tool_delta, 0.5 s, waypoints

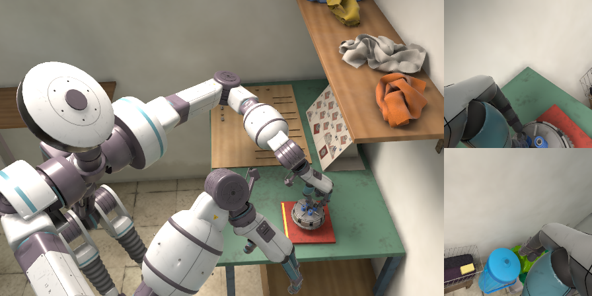R 84 893 507, 0 100 0, 75 0 -66, 119, tips 21 -14 152, 30 130 154, 6 130 155. L 307 1224 952, 0 100 -1, -99 0 15, 5, tips 21 -40 153, 24 -75 155, 9 -55 88. Base. Camera 1351, -3 69 72, 100 4 0

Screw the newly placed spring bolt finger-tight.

R500500500t500500500 L500500500500500500495t500484497i502515497m500500500 B500500500
